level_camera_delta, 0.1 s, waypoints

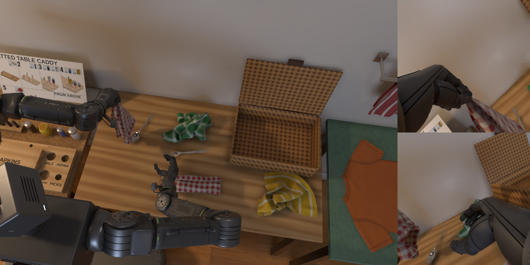R -145 1245 501, -59 38 71, 74 -9 67, 39, tips 12 14 104, 18 66 106, 3 65 105, -10 65 103, -23 67 92. L -298 1042 657, 9 94 34, -27 35 -90, 0, tips 12 -37 105, 18 -44 106, 3 -43 106, -10 -38 102, -23 -40 92. Base. Camera 1420, 1 89 45, 100 -1 0

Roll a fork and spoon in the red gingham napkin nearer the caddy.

R496496495498510513501t500500500r500500500l500500500 L508500502503494499500t506465479i497523489m501511494r500499500l499499500 B500500500
